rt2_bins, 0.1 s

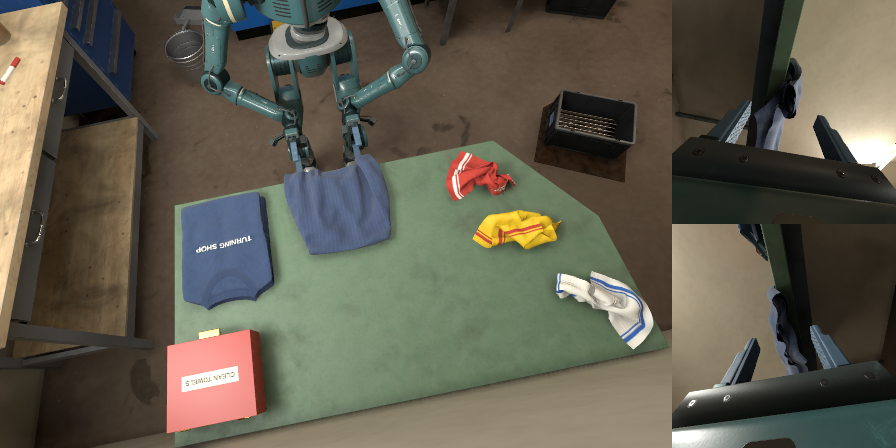R 440 -126 800, 100 0 0, 0 -1 -100, 69. L 438 97 806, 100 0 1, -1 2 100, 85. Base. Camera 1139 -28 1843, -39 0 -92, 18 98 -8

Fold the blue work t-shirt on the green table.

0 131 121 128 128 128 128 136 128 128 128 128 128 128 58 128 128 128
